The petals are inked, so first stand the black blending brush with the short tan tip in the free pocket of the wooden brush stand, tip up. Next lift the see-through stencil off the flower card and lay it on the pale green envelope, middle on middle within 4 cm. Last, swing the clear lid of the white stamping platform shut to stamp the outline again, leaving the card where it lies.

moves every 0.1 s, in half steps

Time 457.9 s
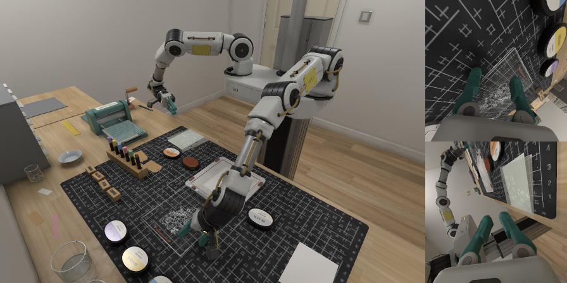C535 R454629501556537426477593530012e463550504 L482652343448585507416447512050e547566394

L503486505506500539500
L505484503506500539500
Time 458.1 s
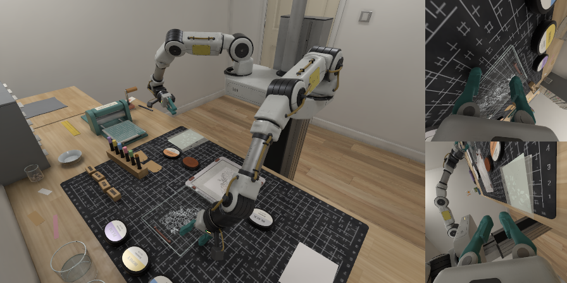C535 R454629501556537426477593530012e463550504 L482651343440579508421439511051e549563391

L505480503506500541500
L508478502506500541500
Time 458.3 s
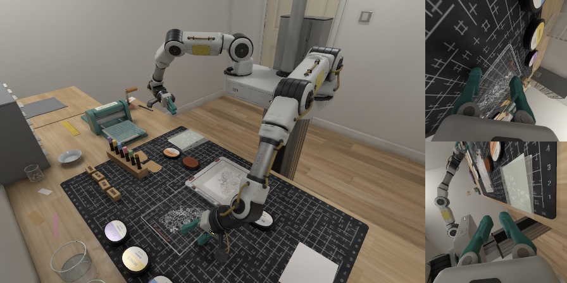C535 R454629501556537426477593530012e463550504 L482649343427567510433426510051e552562388

L508478502506500541500
L508478502506500541500
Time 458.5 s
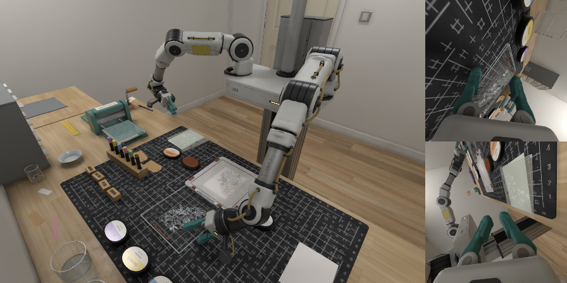C535 R454629501556538426477593530012e463550504 L483647343418556511444417508051e556563385

L509478504506500541500
L509478504506500539500
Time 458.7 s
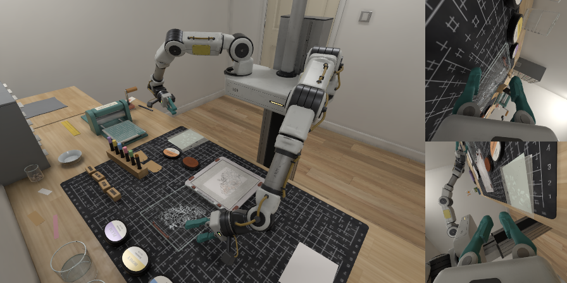C535 R454629501556538426477593530012e463550504 L483645344411544512456410506050e560565384

L509480504506500539500
L509476504504502538500
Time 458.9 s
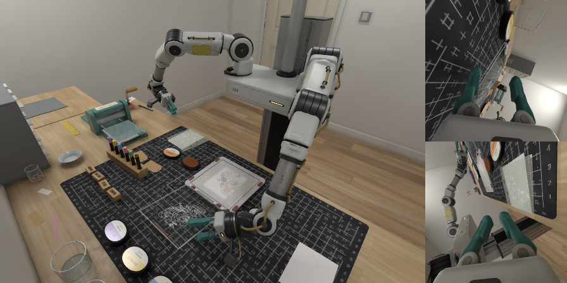C535 R454629501556538426477593530012e463550504 L484643344406532512469405505051e563569383

L510466511491510527500
L508460519478516513500
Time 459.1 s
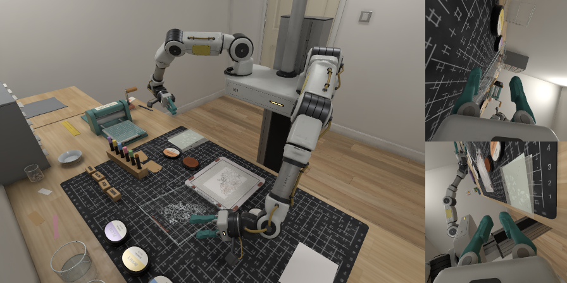C535 R454629501556538426477593530012e463550504 L485640345404525515477403510051e565571382

L504470516482512506500
hold
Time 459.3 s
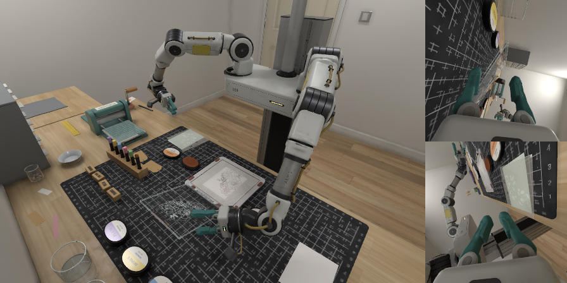C535 R454629501556538426477593530012e463550504 L485638346404524517478404517051e565567381

L501496504
L501496502500502500500
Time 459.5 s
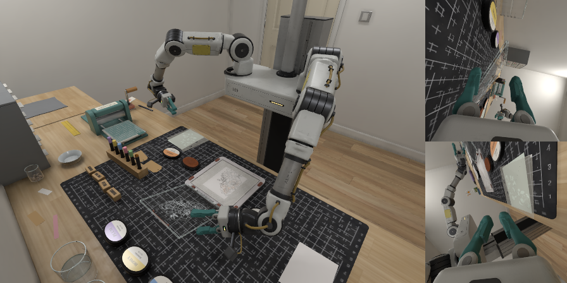C535 R454629501556538426477593530012e463550504 L485637346404524517479404517051e565567381

hold
hold
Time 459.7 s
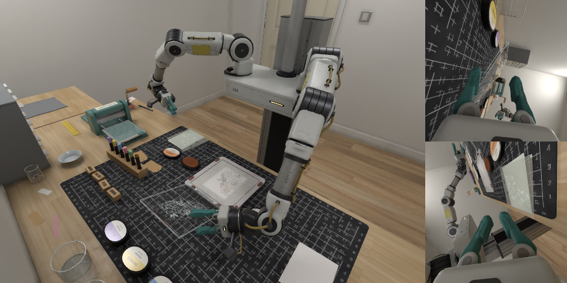C535 R454629501556538426477593530012e463550504 L485637346405524518479404517051e565567381

L505482512487508503500
L509468521474516506500
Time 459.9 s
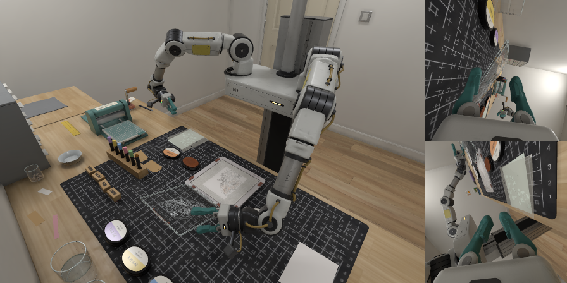C535 R454629501556538426477593530012e463550504 L485636347405524519480404520051e565565381

L514460526467520508500e509456490
L515460529466522510500
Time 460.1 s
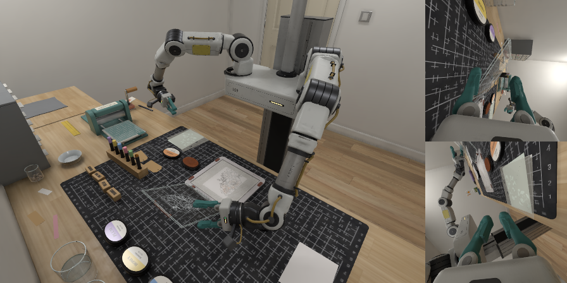C535 R454629501556538426477593530012e463550504 L487632350406524523485408536051e566560380

L517462531466524510500
L519464532466524510500
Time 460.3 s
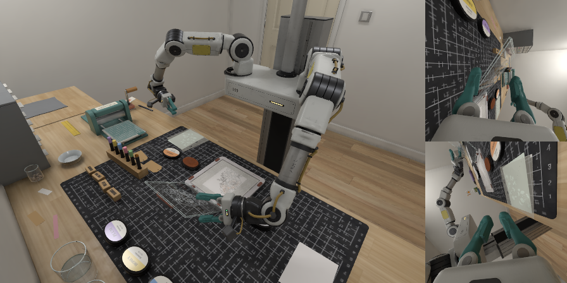C535 R454629501556538426477593530012e463550504 L488628353407524528491413548051e567556379

L522466533466524510500
L522468533467522508500
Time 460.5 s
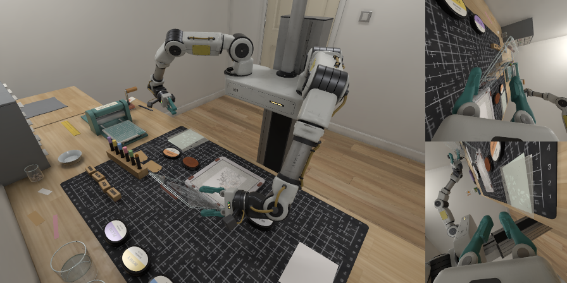C535 R454629501556538426477593530012e463550504 L491625356409525532498419558051e567551379

L524472535467522506500
L525476538464522505500
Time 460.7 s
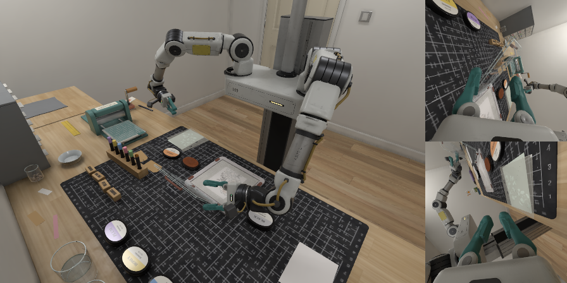C535 R454629501556538426477593530012e463550504 L493622359410528535504426567051e568547379

L525478540464518505500
L526480542463516507500
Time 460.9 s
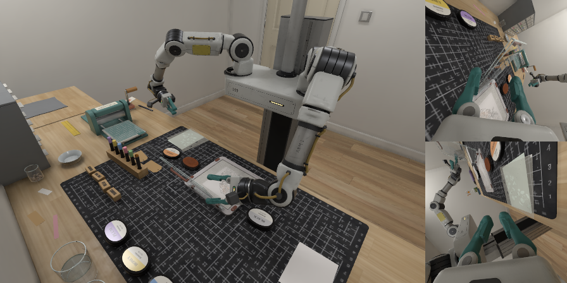C535 R454629501556538426477593530012e463550504 L495621363412531536509436576051e568541380

L525482546461516506500
L525486548462516504500
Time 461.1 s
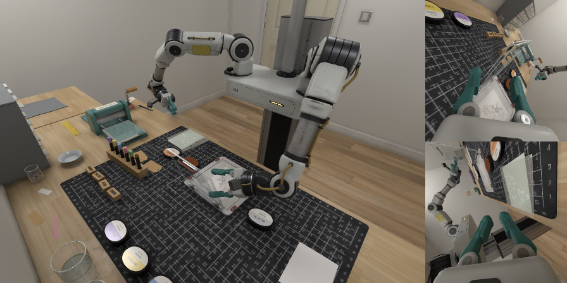C535 R454629501556538426477593530012e463550504 L497619366413533536513444582050e569536381

L525490548464516505500e514460508
L525494548464516505500
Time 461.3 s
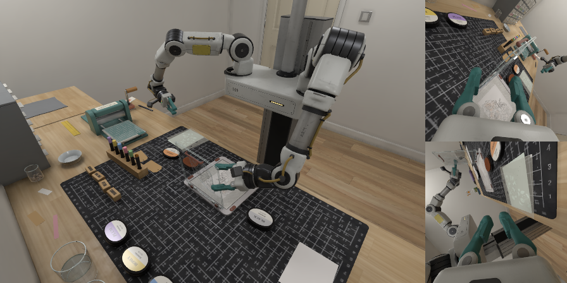C535 R454629501556538426477593530012e463550504 L500618371414536536518456588050e571531382

L528498544464516505500
L530502543464516505500
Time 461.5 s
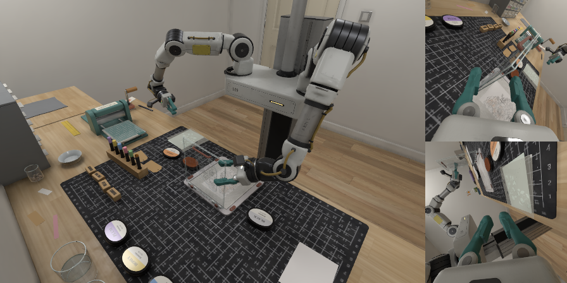C535 R454629501556537426477593530012e463550504 L503618376416541535525471593050e572528383

L528508536464516505500
L528512528464518505500
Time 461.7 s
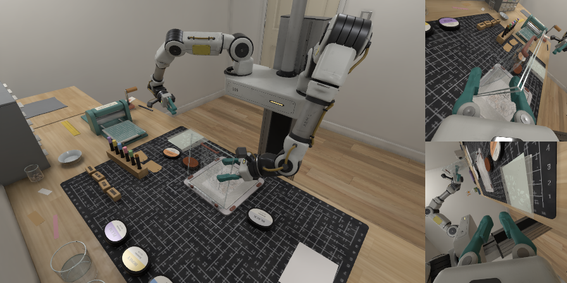C535 R454629501556537426477593530012e463550504 L505619380417544534530484594050e573525384

L528518518464516503500
L532524512465514501500
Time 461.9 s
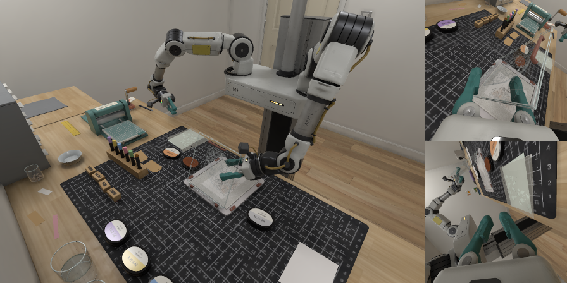C535 R454629501556537426477593530012e463550504 L508621382418547533535497593050e574524384

L533530509467514500500e514504493
L535536507470514496500e565524472
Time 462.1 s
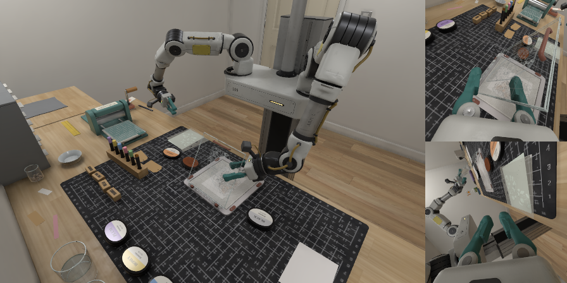C535 R454629501556537426477593530012e463550504 L511625383420551531540507591050e575524384

L537538510474514497500e634554454
L539530510473512499500e653568461
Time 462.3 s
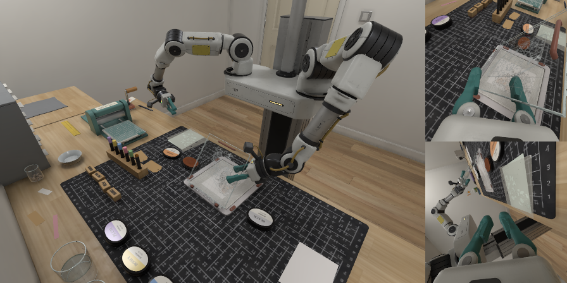C535 R454630501556537426477593530012e463550504 L515629384422555530545515588050e587529379

L537530510471510499500e629570480
L535538515471512499500e595568492
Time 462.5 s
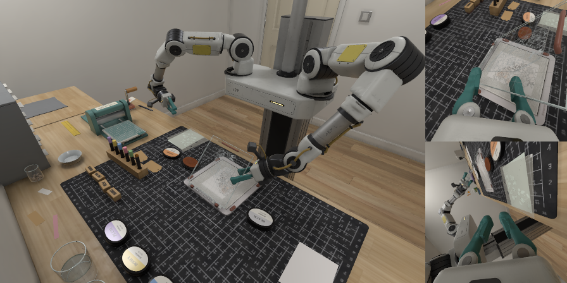C535 R454629501556538426477593530012e463550504 L518632385423558527548524585050e601537377

L532548519472514497500e566566499
L528554518470516496500e549560501
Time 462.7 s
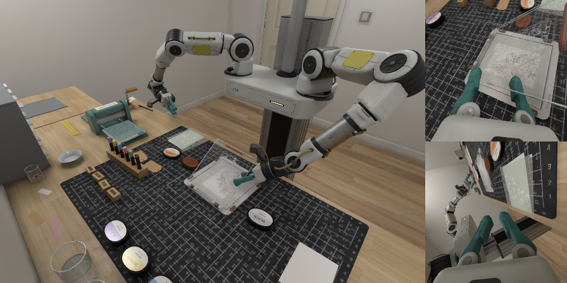C535 R454630501556538426477593530012e463550504 L521638387425562525552532579050e609544376

L523554514472518497500e525552500
L518552509476518496500e511540499
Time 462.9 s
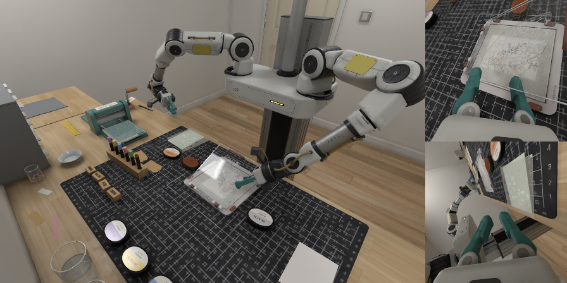C535 R454629501556538426477593530012e463550504 L524644388427565524558539572050e612550376

L513544505482514497500
L508526500490508499500
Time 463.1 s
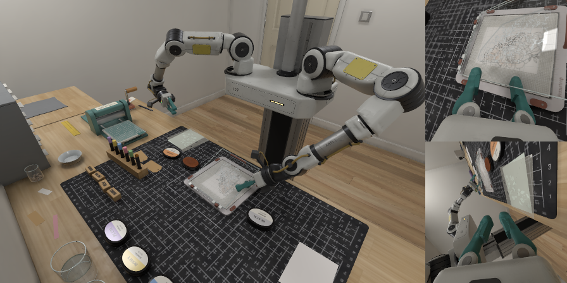C535 R454629501556538426477593530012e463550504 L524648389429566523561542567050e613554376

L507514498
L510504494
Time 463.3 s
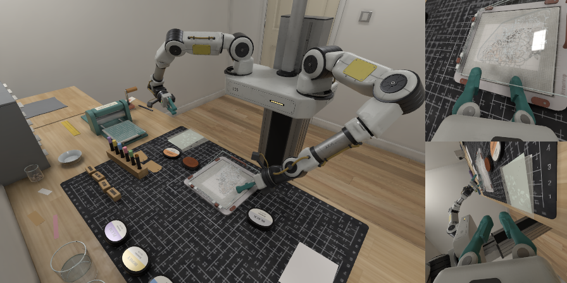C535 R454629501556538426477593530012e463550504 L525649388429567523562543566050e613555376

L510500494
L510496492
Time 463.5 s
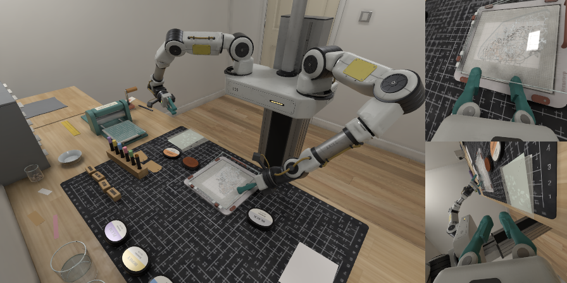C535 R454629501556538426477593530012e463550504 L526649388429567523562543566050e613555377

L510496492
L513498491
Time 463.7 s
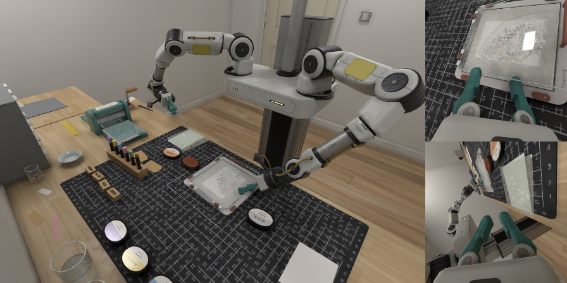C535 R454629501556538426477593530012e463550504 L526649387429567523562543566050e613554377

L513498491500500500500
L516498488
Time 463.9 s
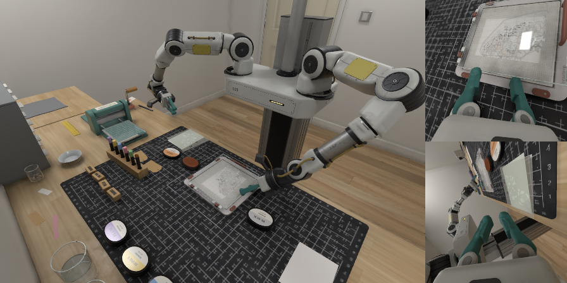C535 R454629501556538426477593530012e463550504 L527649386429567523562543566050e614554377

L513496491
L507498496
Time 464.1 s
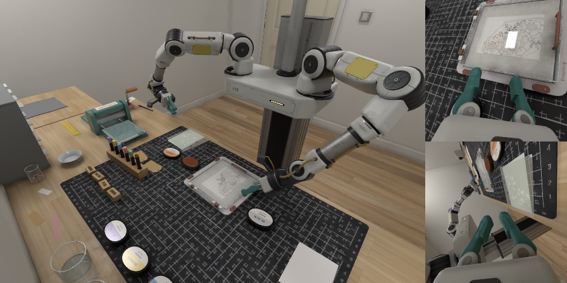C535 R454629501556538426477593530012e463550504 L529649385429567523562543566050e614553377

hold
hold
L502498501
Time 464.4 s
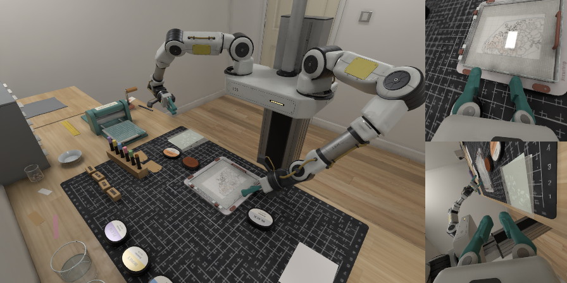C535 R454629501556538426477593530012e463550504 L529649385429567523562543566050e614553377

L504494499
L512472493
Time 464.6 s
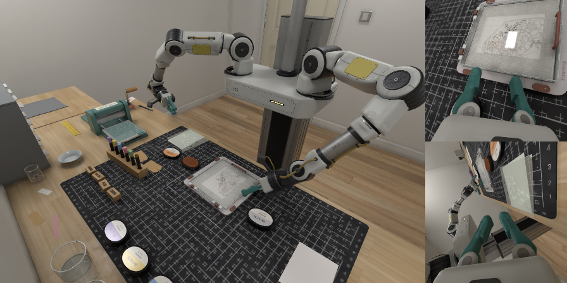C535 R454629501556538426477593530012e463550504 L529649384429567523562543566050e614553377

L521448483
L525434476
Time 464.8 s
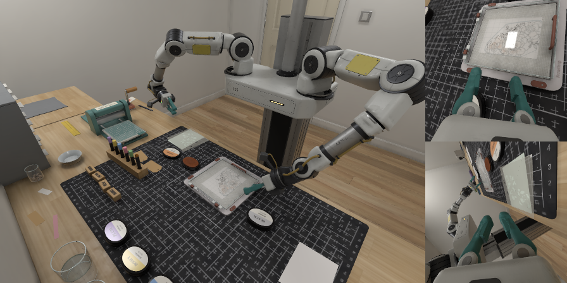C535 R454629501556538426477593530012e463550504 L530646383429567523562543566050e616548378

L527432474
L527434476
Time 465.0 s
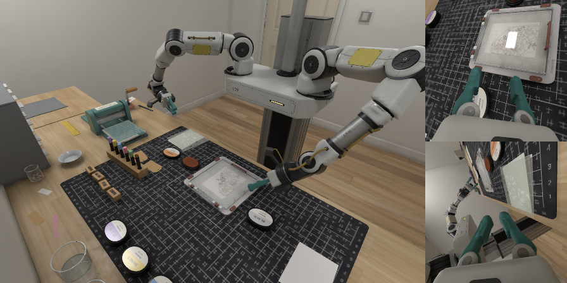C535 R454629501556538426477593530012e463550504 L534637380429567523562543566050e617540379

L527440476
L519460484
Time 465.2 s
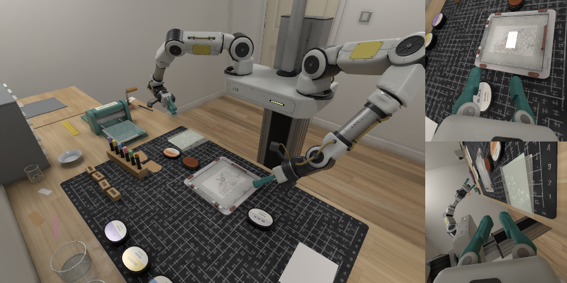C535 R454629501556537426477593530012e463550504 L536631378429567522562543566050e618534381

hold
hold
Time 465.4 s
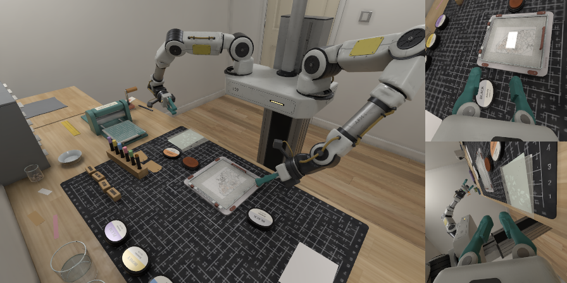C535 R454629501556538426477593530012e463550504 L537629377429567523562543566050e618532382

hold
hold
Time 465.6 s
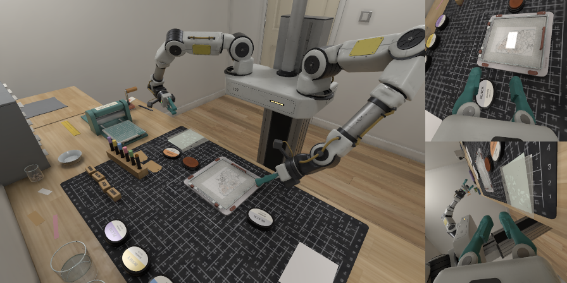C535 R454629501556538426477593530012e463550504 L537629377429567523562543566050e618532382

hold
hold
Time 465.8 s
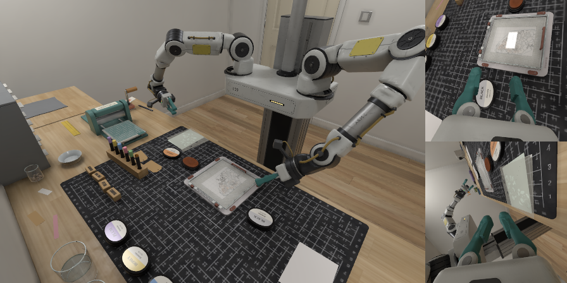C535 R454629501556538426477593530012e463550504 L537629377429567523562543566050e618532382

hold
hold
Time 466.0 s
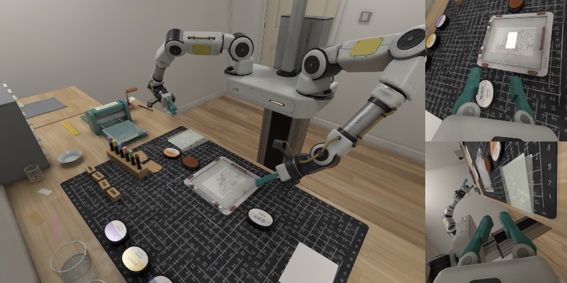C535 R454629501556538426477593530012e463550504 L537629377429567523562543566050e618532382

hold
hold
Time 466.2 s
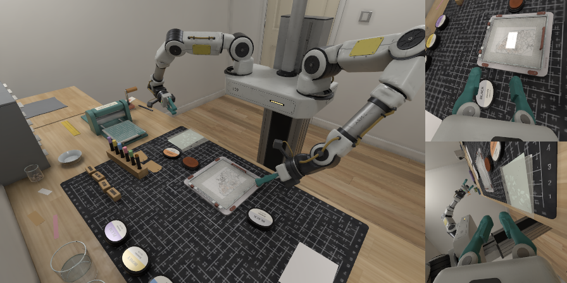C535 R454629501556538426477593530012e463550504 L537629377429567523562543566050e618532382

done
